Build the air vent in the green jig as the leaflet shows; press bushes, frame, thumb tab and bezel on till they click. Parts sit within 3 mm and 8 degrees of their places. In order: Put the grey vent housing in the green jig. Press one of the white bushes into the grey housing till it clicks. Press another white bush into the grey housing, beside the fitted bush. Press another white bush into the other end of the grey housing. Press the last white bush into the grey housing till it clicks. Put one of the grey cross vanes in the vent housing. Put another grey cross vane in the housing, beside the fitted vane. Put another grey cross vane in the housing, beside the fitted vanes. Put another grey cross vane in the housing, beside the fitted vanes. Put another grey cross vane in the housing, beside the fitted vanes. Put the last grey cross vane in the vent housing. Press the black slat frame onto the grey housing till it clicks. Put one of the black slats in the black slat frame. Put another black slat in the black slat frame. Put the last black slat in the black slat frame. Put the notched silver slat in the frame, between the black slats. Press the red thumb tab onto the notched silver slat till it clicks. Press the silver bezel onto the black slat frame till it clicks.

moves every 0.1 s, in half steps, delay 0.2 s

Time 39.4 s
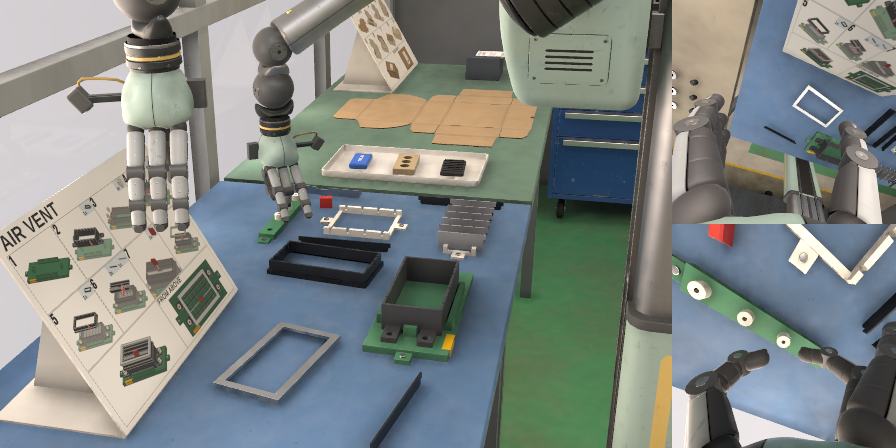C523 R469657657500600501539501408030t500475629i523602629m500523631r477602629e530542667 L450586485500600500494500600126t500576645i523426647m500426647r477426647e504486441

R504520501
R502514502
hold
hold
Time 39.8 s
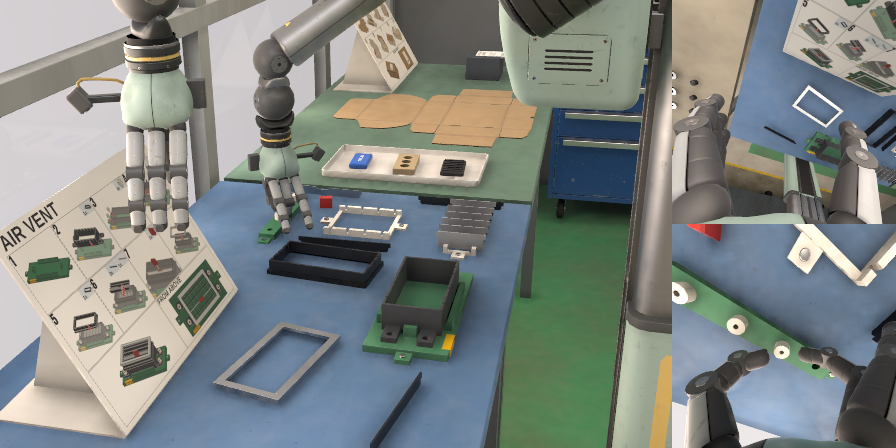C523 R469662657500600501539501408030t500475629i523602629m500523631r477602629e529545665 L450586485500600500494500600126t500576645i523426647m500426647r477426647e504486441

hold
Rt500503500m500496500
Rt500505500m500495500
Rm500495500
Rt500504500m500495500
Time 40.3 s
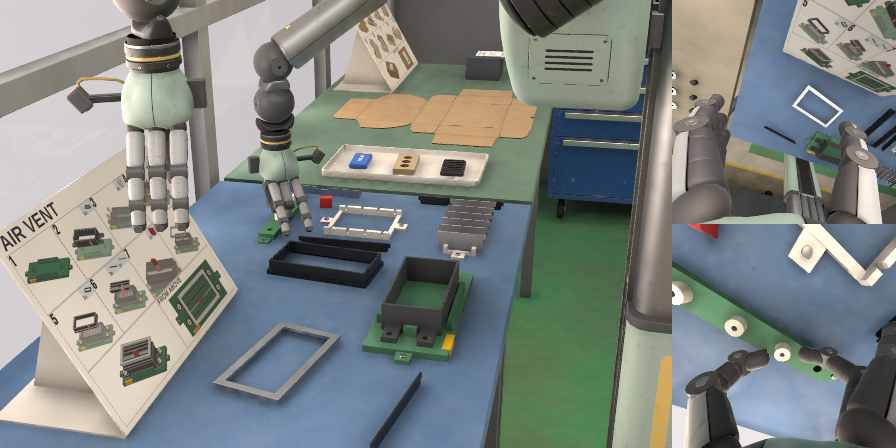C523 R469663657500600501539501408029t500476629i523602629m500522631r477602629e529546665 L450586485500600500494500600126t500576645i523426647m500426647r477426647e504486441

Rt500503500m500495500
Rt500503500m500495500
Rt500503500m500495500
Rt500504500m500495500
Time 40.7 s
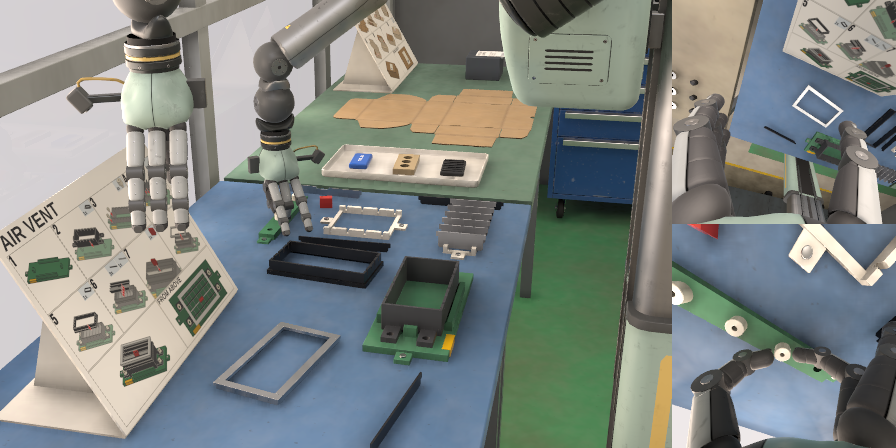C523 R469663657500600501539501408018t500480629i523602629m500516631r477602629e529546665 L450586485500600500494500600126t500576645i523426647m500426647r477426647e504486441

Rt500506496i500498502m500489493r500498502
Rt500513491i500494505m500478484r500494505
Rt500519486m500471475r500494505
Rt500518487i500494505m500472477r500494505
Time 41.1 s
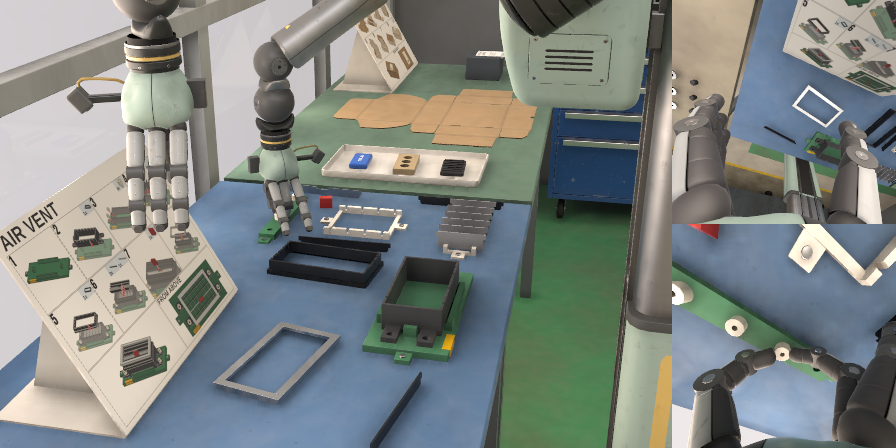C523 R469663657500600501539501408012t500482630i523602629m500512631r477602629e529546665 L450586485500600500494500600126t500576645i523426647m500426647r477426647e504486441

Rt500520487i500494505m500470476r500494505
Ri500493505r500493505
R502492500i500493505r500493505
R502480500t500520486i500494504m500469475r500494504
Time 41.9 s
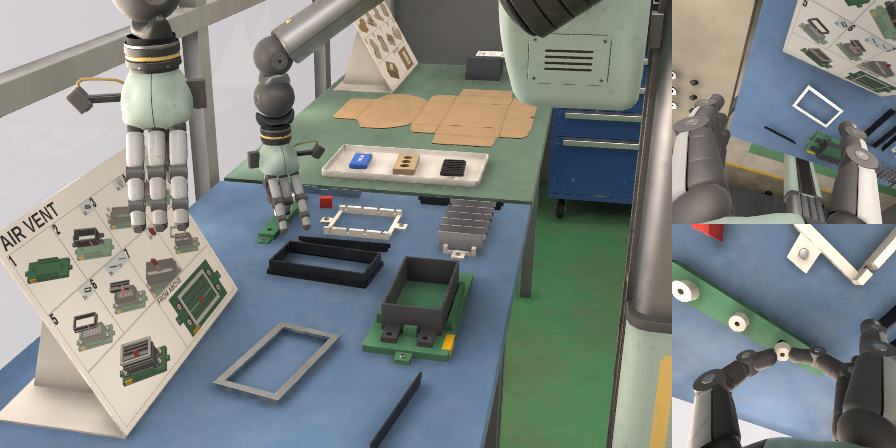C523 R469659656499600501540501408011t500483629i523588641m500512631r477587641e530544667 L450586485500600500494500600126t500576645i523426647m500426647r477426647e504486441

R565470437500466500500
R570476432500462500500r500498501
R570484432500462498500
R569488430500460498500
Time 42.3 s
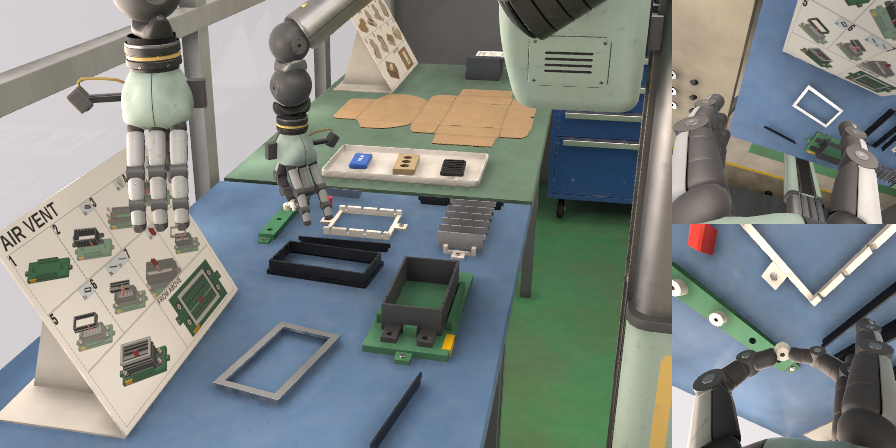C523 R477653648499600501554501416011t500483629i523585642m500512631r477583644e534537672 L450586485500600500494500600126t500576645i523426647m500426647r477426647e504486441

R570492434500462500500e498492498
R570492434500462500500e492494493
R571494430500462500500e488498490
R570498432500462498500e480500484
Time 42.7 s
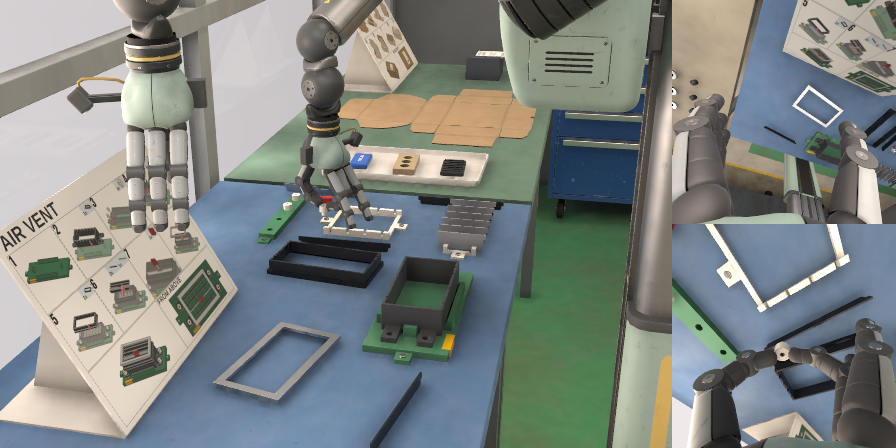C523 R494650631499600501578502438011t500483629i523585642m500512631r477582644e536534674 L450586485500600500494500600126t500576645i523426647m500426647r477426647e504486441

R571500430500460498500
R571500430500460500500
R572502432500462500500
R572506432500462498500
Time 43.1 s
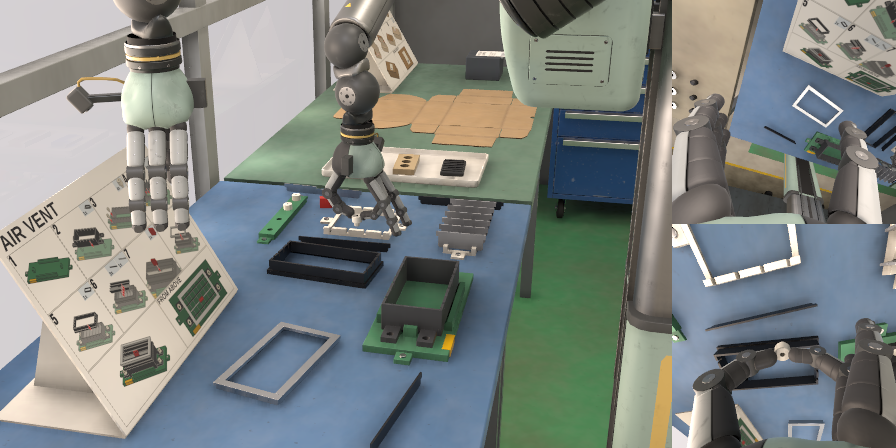C523 R508649615499600501593501464011t500483629i523585642m500512631r477582644e532534670 L450586485500600500494500600126t500576645i523426647m500426647r477426647e504486441

R566510435500464498500
R561514440500466500500e463528449
R551518451498472500500e469524451
R541520463498478500500e480526461
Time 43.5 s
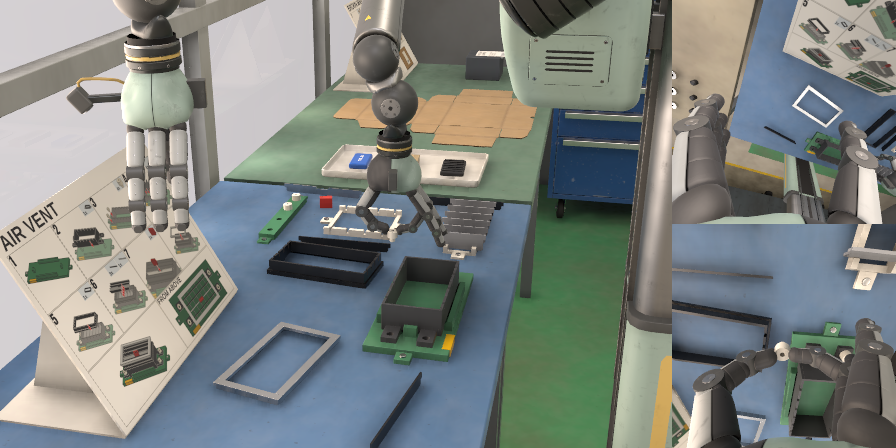C523 R523651600499600501600501492011t500483629i523585642m500512631r477582644e525539662 L450586485500600500494500600126t500576645i523426647m500426647r477426647e504486441

R528522476500486500500
R514522489500494500500
R505516497
R504508501
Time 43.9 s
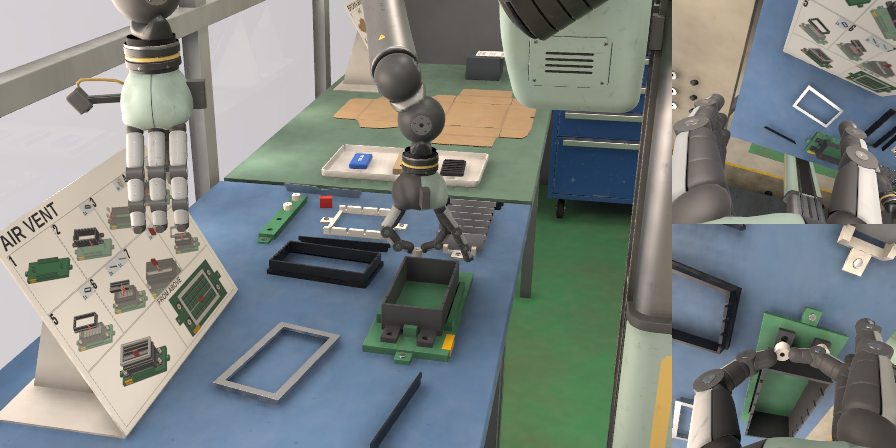C523 R532656591499600501600501510011t500483629i523585642m500512631r477582644e519545652 L450586485500600500494500600126t500576645i523426647m500426647r477426647e504487441

hold
hold
hold
R500498502
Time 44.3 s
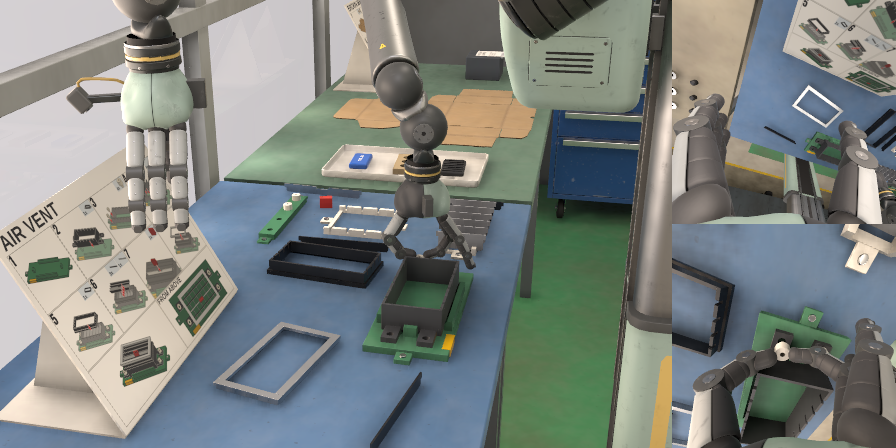C523 R532658590499600501599501511011t500483629i523585642m500512631r477582644e519547652 L450586485500600500494500600126t500576645i523426647m500426647r477426647e504486441

R498500502498498498500
R500504502
R502506502500500500500
R502508502
R502510502
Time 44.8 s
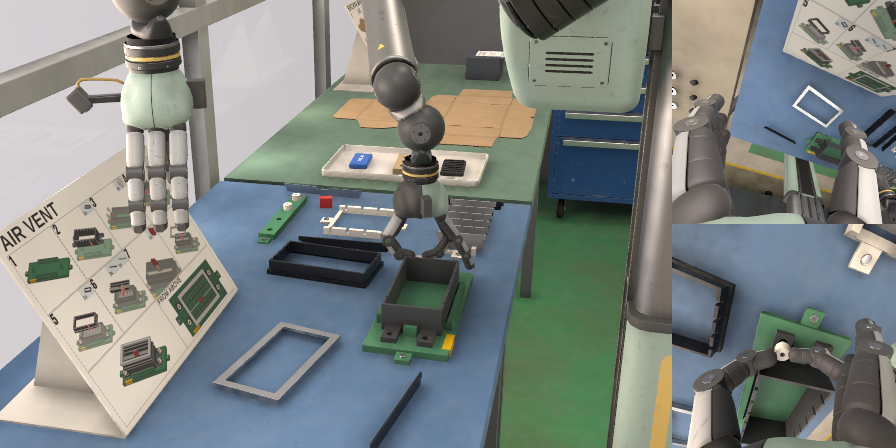C523 R532659590500600500599500511011t500483629i523585642m500512631r477582644e520547653 L450586485500600500494500600126t500576645i523426647m500426647r477426647e504486441

R502510502
R502508502
hold
hold
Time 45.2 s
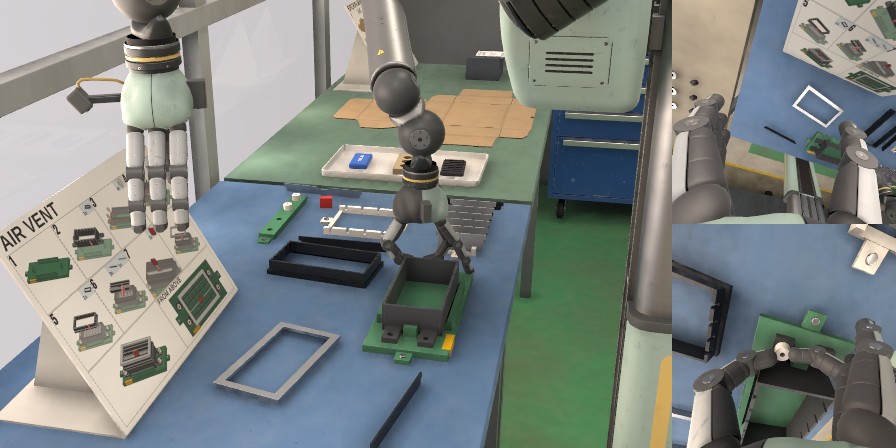C523 R532661591500600500599500511011t500483629i523585642m500512631r477582644e520549652 L450586485500600500494500600126t500576645i523426647m500426647r477426647e504486441

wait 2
R502504502
R502508502
R502512502
R502516502e509520506
R502518502e516530509
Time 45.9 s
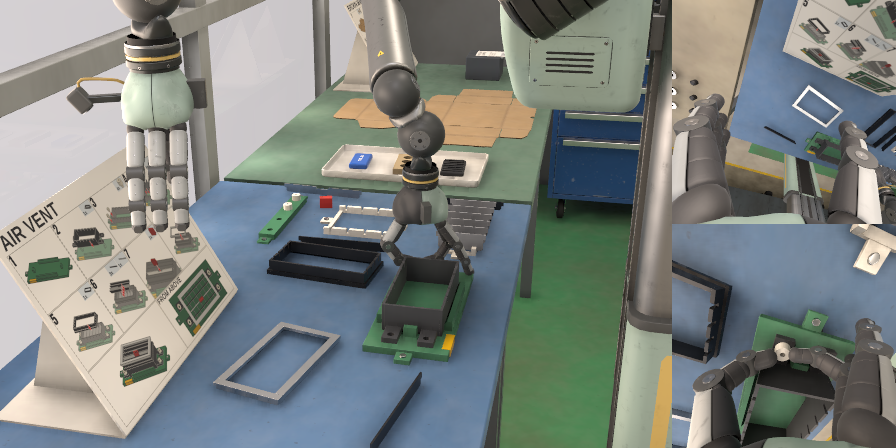C523 R532661591500600500599500511011t500484629i523585642m500513631r477582644e520549652 L450586485500600500494500600126t500576645i523426647m500426647r477426647e504486441

R502520502e514528507
R502520502e509522502
R502520502m500469477r500499500
hold
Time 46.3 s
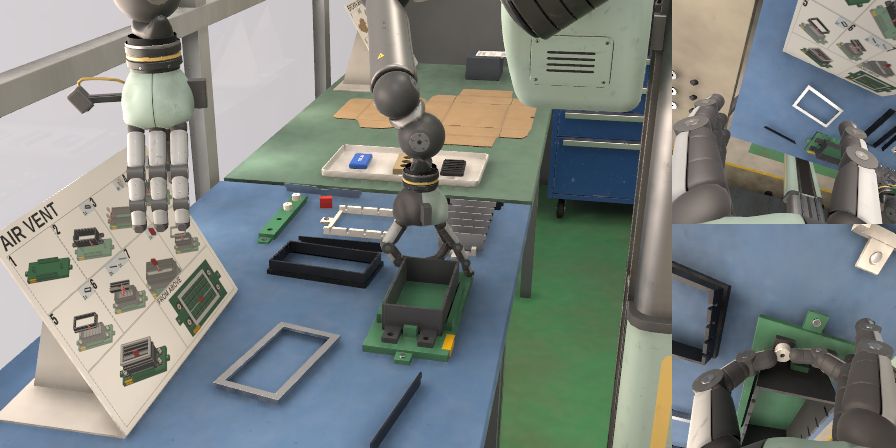C523 R532662591500600500599500511012t500483628i523585642m500513629r477582644e522552654 L450586485500600500494500600126t500576645i523426647m500426647r477426647e504486441

R502518502
R502512502t500519489r500497501
R502506502
R502500502
R502496502
R502494502
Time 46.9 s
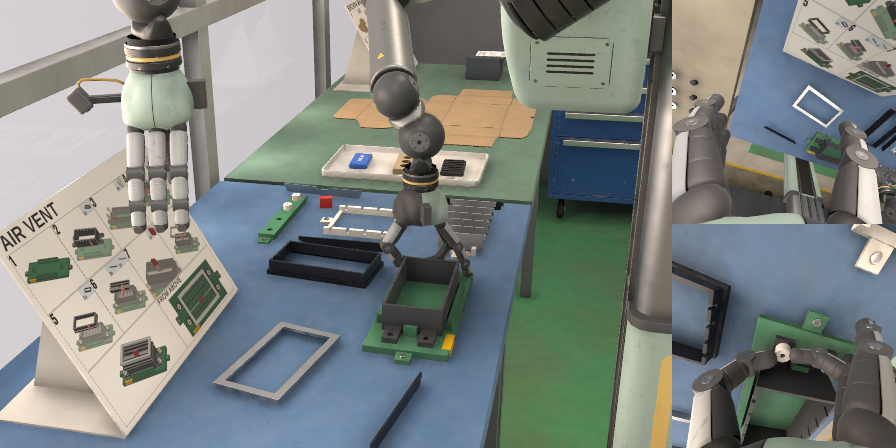C523 R532662591500600500599500511012t500483628i523585642m500513630r477579645e522553654 L450586485500600500494500600126t500576645i523426647m500426647r477426647e504487441

R502494500t500520486m500469475
R502494500
R502494502
hold
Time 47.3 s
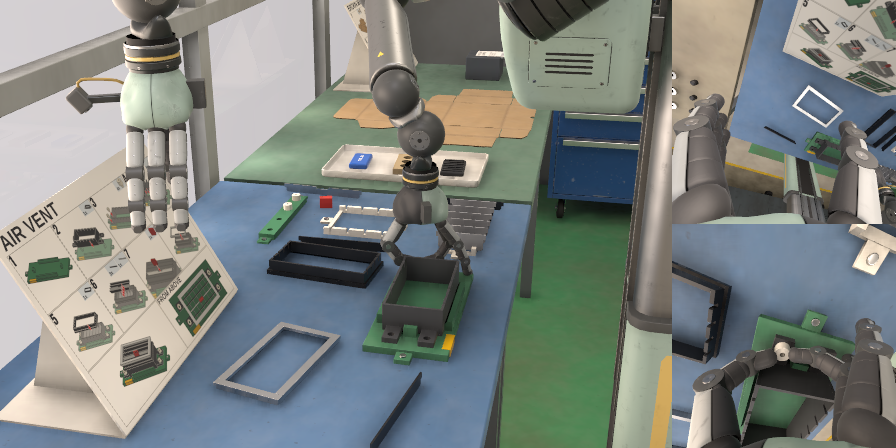C523 R532661591500600500599500511011t500483629i523585642m500512631r477578645e522552654 L450586485500600500494500600126t500576645i523426647m500426647r477426647e504487441

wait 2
R500500500
R500502500
R502504502
R502504502
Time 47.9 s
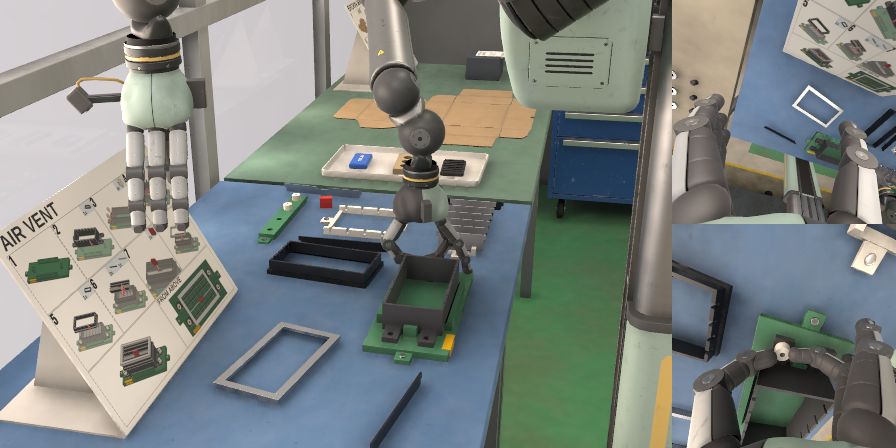C523 R532661591500600500599500511011t500483629i523585642m500512631r477578645e522552654 L450586485500600500494500600126t500576645i523426647m500426647r477426647e504487441

hold
hold
hold
R502502500t500511494m500482489
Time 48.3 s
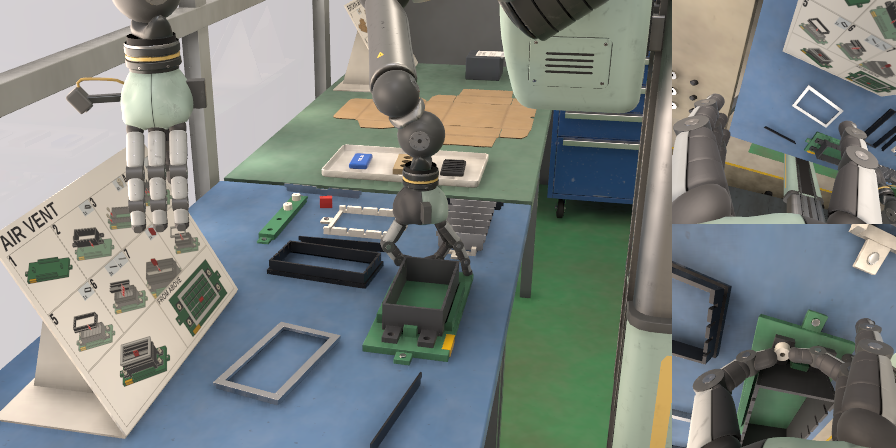C523 R532661591500600500599500511011t500483629i523585642m500512631r477578645e522553654 L450586485500600500494500600126t500576645i523426647m500426647r477426647e504487441

Rt500500499m500499500
Rt500499500m500500501
Rt500499500m500501500
Rt500499500m500501500
R502500502t500498500
R502498502t500494500i500501499m500505500r500502499
R502496502t500490501i500509494m500510499r500512493
R502484502t500492500i500510493m500510499r500517491
R501472504t500497500i500511492m500505499r500516490
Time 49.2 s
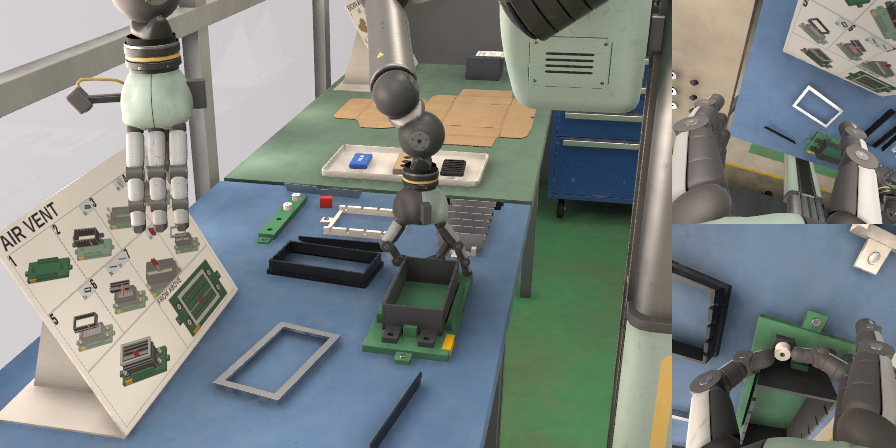C523 R532661590500600500599500511020t500479629i523585642m500516632r477579644e522553654 L450586485500600500494500600126t500576645i523426647m500426647r477426647e504487441

R493468514500506500500i500510492r500512491
R483470528500512500500t500501500i500508493r500504497
R464474551500524500500r500505496
R451480569500532500500
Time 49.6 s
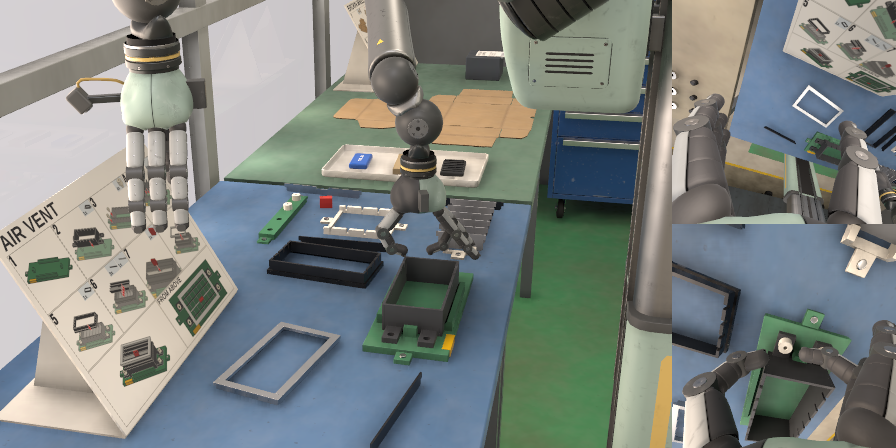C523 R530656592500600500600500508031t500474629i523598633m500523630r477595635e522549656 L450586485500600500494500600126t500576645i523426647m500426647r477426647e504487441

R443484579500536500500i500502499r500504496
R441490580500536500500r500503497e544468552
R439494580500538500500r500503497e539474541
R439498580500538502500r500503498e536482533
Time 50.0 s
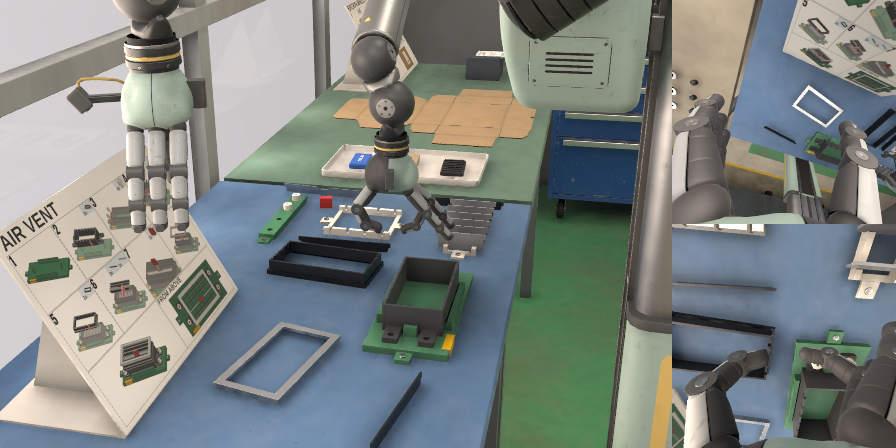C523 R519652608500600500599500484031t500475629i523603629m500523630r477599632e531542668 L450586485500600500494500600126t500576645i523426647m500426647r477426647e504487441

R439500582500538502500
R441500580500536500500r500503497
R439500580500538500500
R439502580500538500500
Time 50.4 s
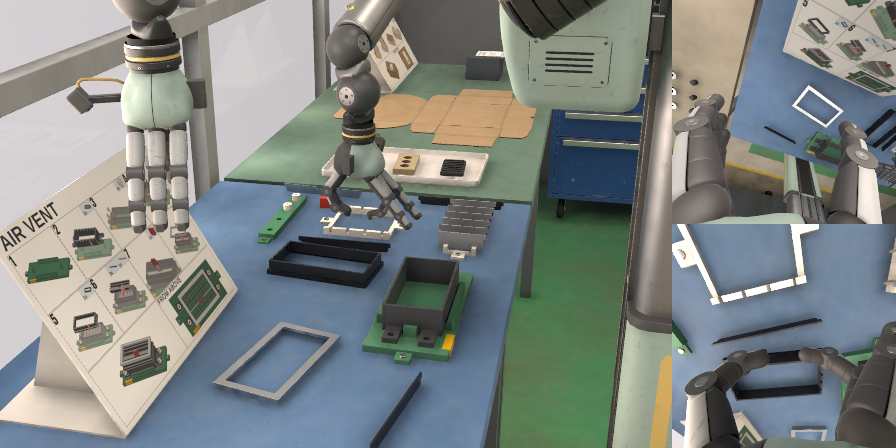C523 R506651626500600500590501456031t500475629i523603629m500523630r477601631e539537676 L450586485500600500494500600126t500576645i523426647m500426647r477426647e504486441

R441504578500536500500
R439506580500538502500
R438506582500538502500
R441506580500536500500e481506486
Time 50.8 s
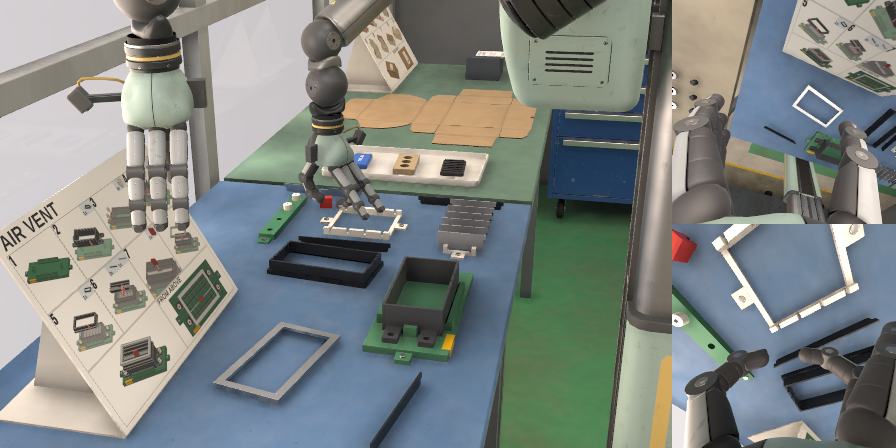C523 R492652644500600500574500433031t500475629i523603629m500523630r477602629e542537678 L450586485500600500494500600126t500576645i523426647m500426647r477426647e504486441

R446508573502534500500e473508479
R448508566502532502500e475514479
R458508556500528502500e477518480
R469508545500522502500e477518480
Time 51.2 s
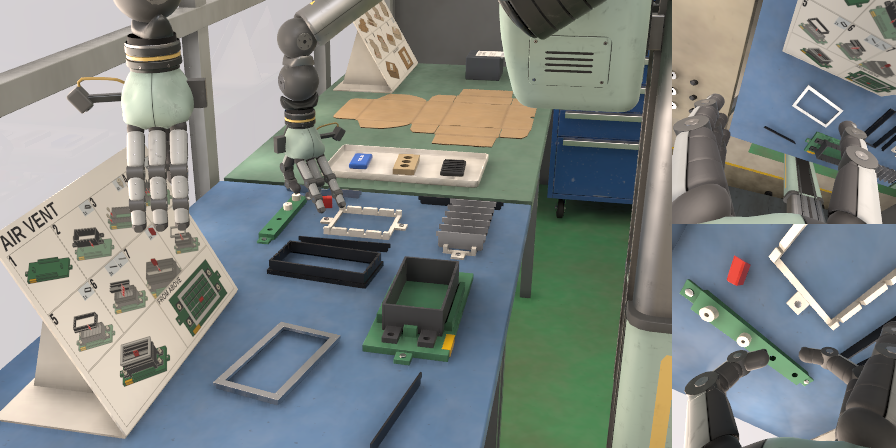C523 R479654661500600500553500415031t500475629i523603629m500523630r477602629e540539676 L450586486500600500494500600126t500576645i523426647m500426647r477426647e504486441

R478508531500514500500e479512478
R488508519500508500500
R496502509502504502500
hold
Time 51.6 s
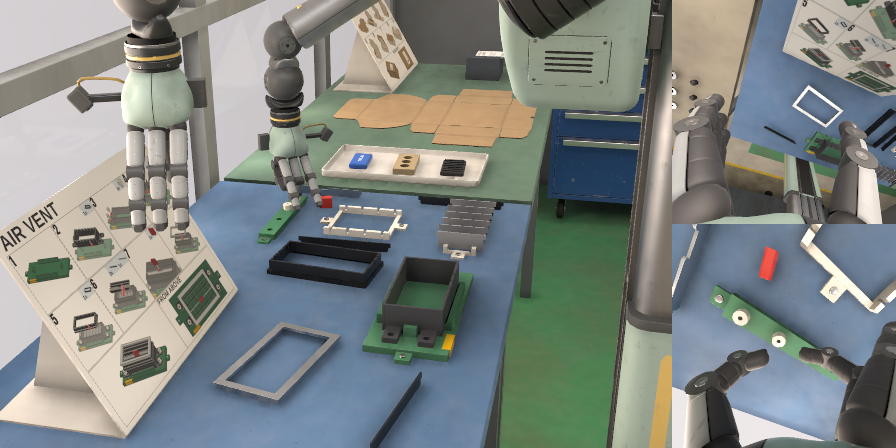C523 R473656670500600500540500408031t500475629i523603629m500523630r477602629e536542673 L450586486500600500494500600126t500576645i523426647m500426647r477426647e504486441

R502498500
hold
R502500500
R502508500
R504516499
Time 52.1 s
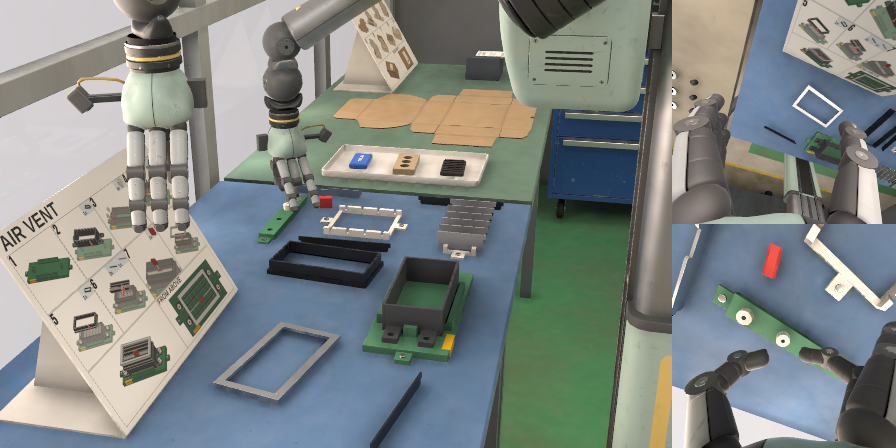C523 R472656670499600501539501408031t500475629i523603629m500523630r477602629e535542672 L450586485500600500494500600126t500576645i523426647m500426647r477426647e504486441

R504522499
R504524499
R504522499
R502514500
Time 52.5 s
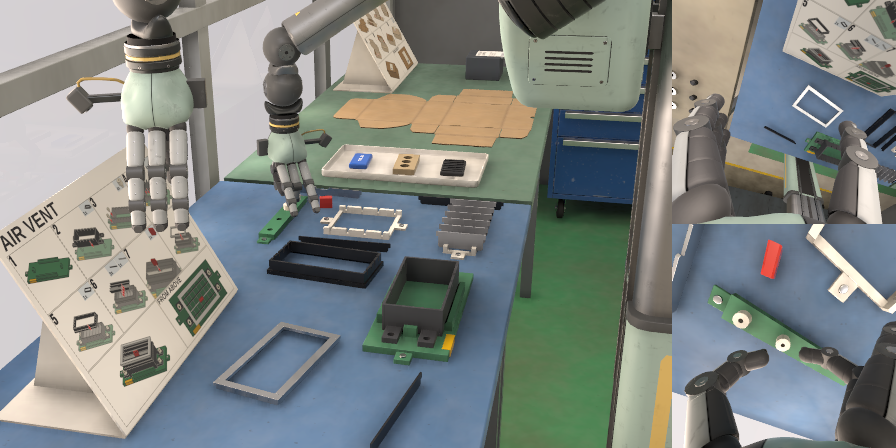C523 R472660670499600501539501408031t500475629i523603629m500523630r477602629e535544671 L450586485500600500494500600126t500576645i523426647m500426647r477426647e504486441

R502508502
hold
hold
hold
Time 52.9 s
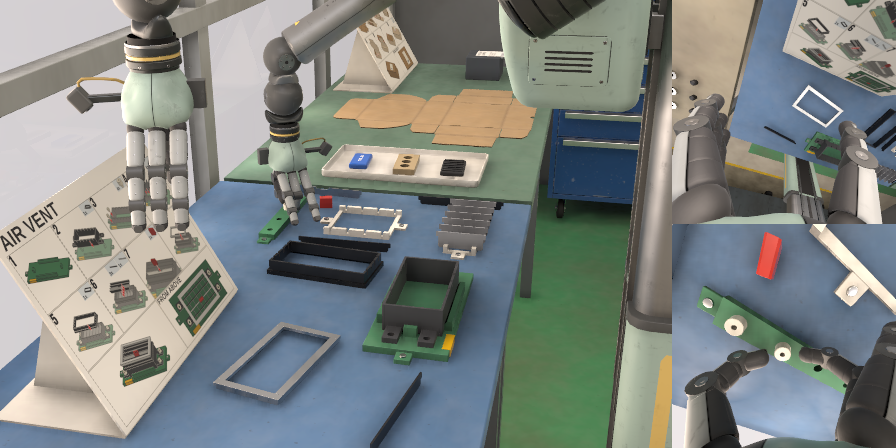C523 R472663671499600501539501408031t500475629i523603629m500523630r477602629e534547670 L450586485500600500494500600126t500576645i523426647m500426647r477426647e504486441

Rt500503500m500497500
Rt500505500m500495500
hold
Rt500504500m500495500
Rm500495500
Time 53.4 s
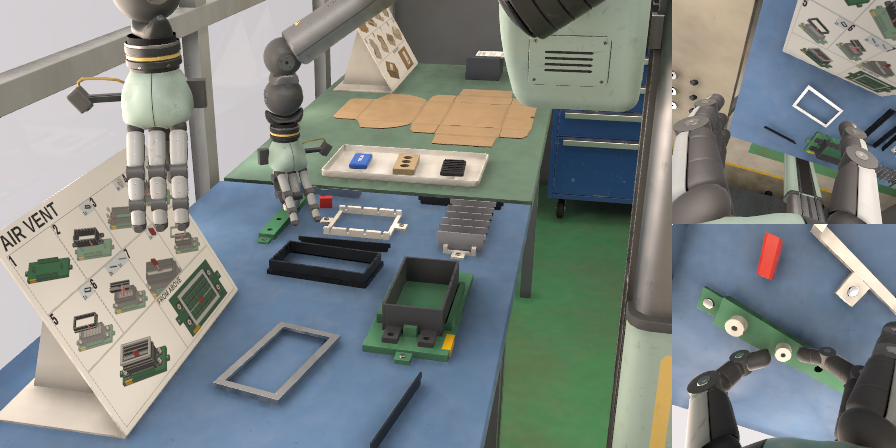C523 R472663671499600501539501408025t500478629i523603629m500520630r477602629e534547670 L450586485500600500494500600126t500576645i523426647m500426647r477426647e504486441

Rt500503500m500495500
Rt500503500m500495500
Rt500504500m500495500
Rt500502498m500495497
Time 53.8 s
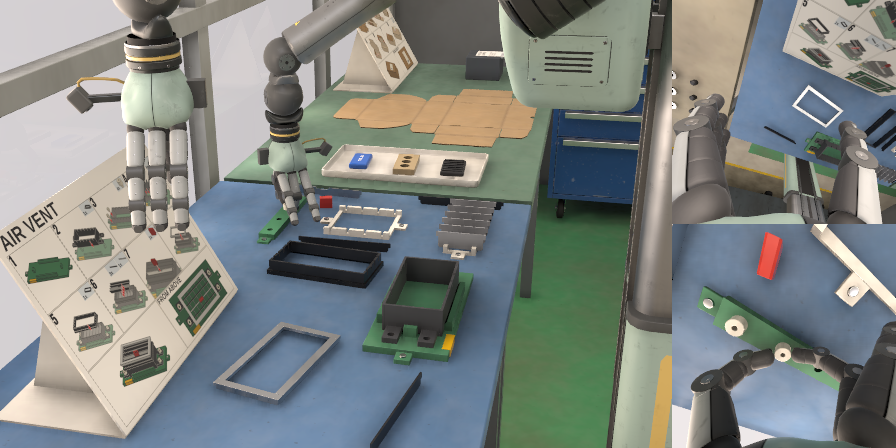C523 R472663671499600501539501408016t500481629i523603629m500515630r477602629e534547670 L450586485500600500494500600126t500576645i523426647m500426647r477426647e504486441

Rt500510493i500497503m500484489r500495504
Rt500516489i500494505m500474480r500494505
Rt500518487i500493505m500472478r500494505
Rt500519488i500494505m500471478r500494505
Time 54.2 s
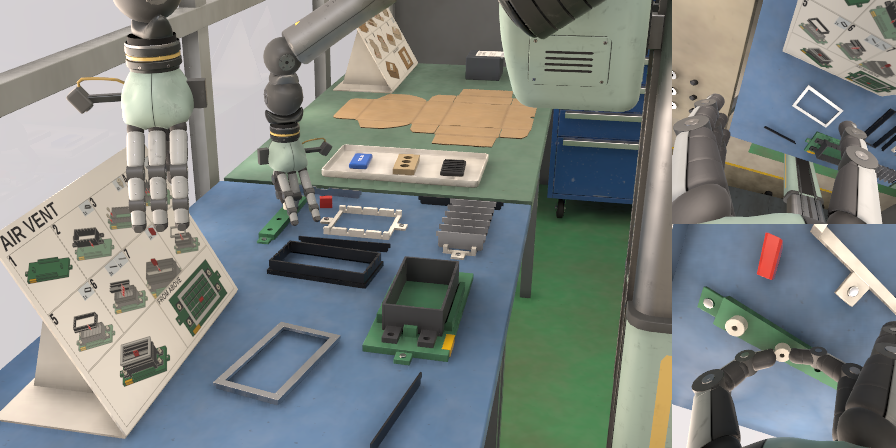C523 R472663671499600501539501408012t500483628i523601630m500513630r477600631e534547670 L450586485500600500494500600126t500576645i523426647m500426647r477426647e504486441

Ri500494505r500494505
R504490499i500493505r500493505
R504476497m500470476r500493504
R507466486500498500500r500494504
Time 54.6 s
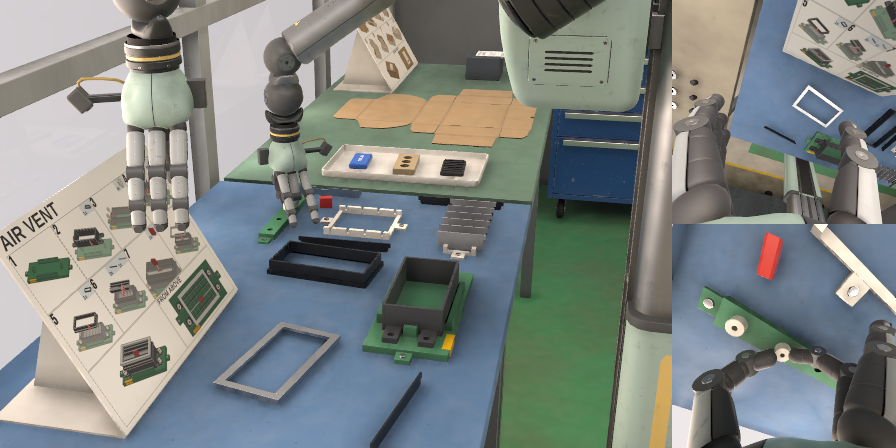C523 R472663671499600501539501408012t500483628i523594637m500513630r477593637e534547670 L450586485500600500494500600126t500576645i523426647m500426647r477426647e504486441

R517466464500494500500i500495503r500493504
R529462441500490500500t500519487i500494503r500493504
R537462423500488500500r500496502
R541462412500486500500i500496502r500497501
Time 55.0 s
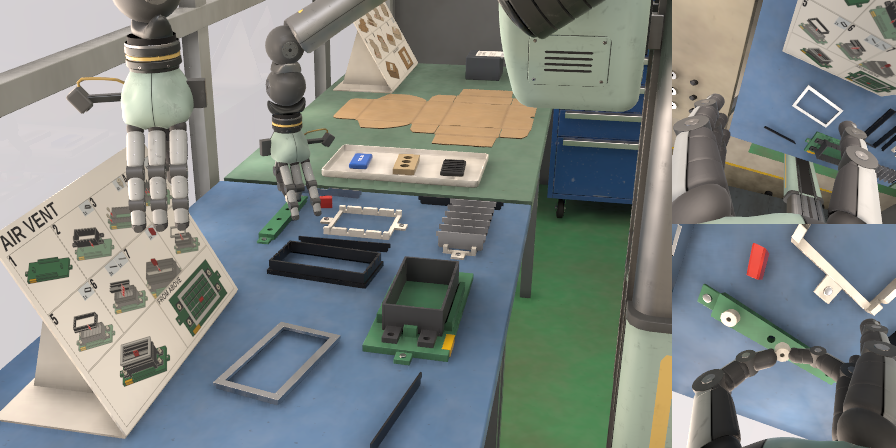C523 R474658667499600501541501409011t500483629i523588640m500512631r477586641e536543672 L450586486500600500494500600126t500576645i523426647m500426647r477426647e504486441

R540464410500486498500i500496502r500498501
R540464408500486498500i500496502r500497501e489482494
R542468407498486498500e486484491
R544470407498484500500
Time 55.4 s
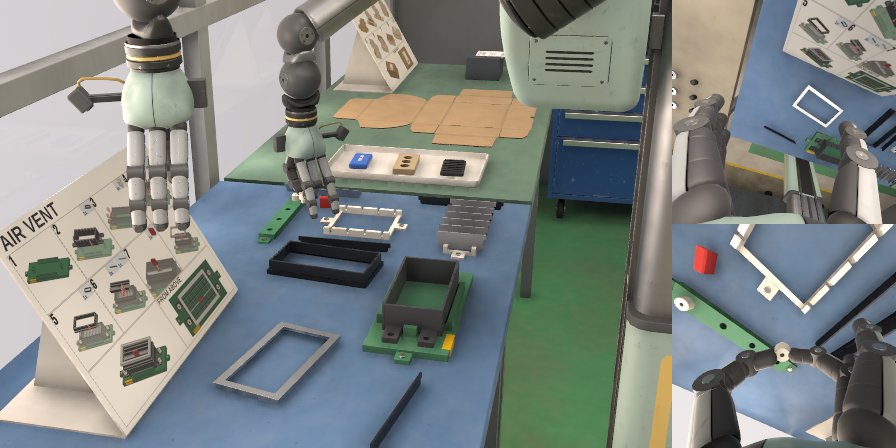C523 R482649646499600501551501414011t500483629i523581644m500512631r477581644e539538675 L450586485500600500494500600126t500576645i523426647m500426647r477426647e504486441

R542472407500484500500
R544476407500486498500
R542474407500486498500i500498500r500499500
R542476406500484500500
